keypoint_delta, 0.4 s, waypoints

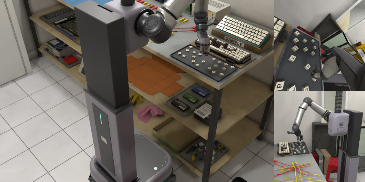R 309 912 1432, 0 100 0, 9 0 -100, 14, tips 14 21 90, 14 59 92, 5 37 62, -9 34 55. Base. Camera 976, -3 62 78, 100 4 0

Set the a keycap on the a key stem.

R496564501506500496496500504t500500500i500500499m500500499r500500501
